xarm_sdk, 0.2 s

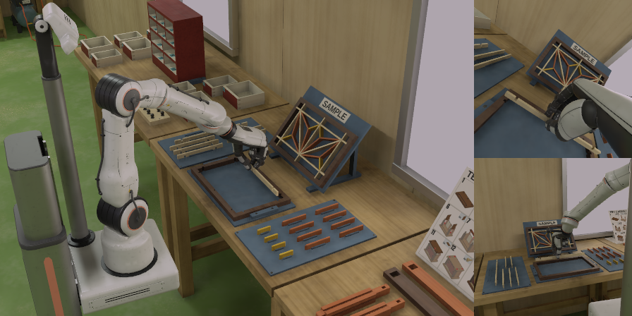R 560 239 62, 10 4 -99, 99 9 11, 0, tips 22 56 176, 34 77 178, 9 77 178, -14 61 79, -31 59 72. Base. Camera -160 -1535 1233, 30 80 -51, 93 -36 -2
arm.set_servo_cartesian([559.7, 238.9, 61.8, 173.9, -1.8, 95.5])
arm.set_gripper_position(0)
arm.move_thumb(21.7, 55.9, 175.6)
arm.move_index(33.7, 76.9, 178.0)
arm.move_middle(8.9, 77.2, 177.6)
arm.move_ring(-14.3, 61.4, 79.4)
arm.move_little(-31.1, 59.3, 72.1)
base.move(0.0, 0.0, 0.0)

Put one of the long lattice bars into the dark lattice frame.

arm.set_servo_cartesian([558.7, 239.4, 50.1, 174.2, -2.4, 95.5])
arm.set_gripper_position(1)
arm.move_thumb(24.6, 83.3, 164.1)
arm.move_index(30.4, 62.7, 172.3)
arm.move_middle(7.8, 64.4, 171.2)
arm.move_ring(-14.5, 61.8, 79.0)
arm.move_little(-30.3, 59.0, 72.9)
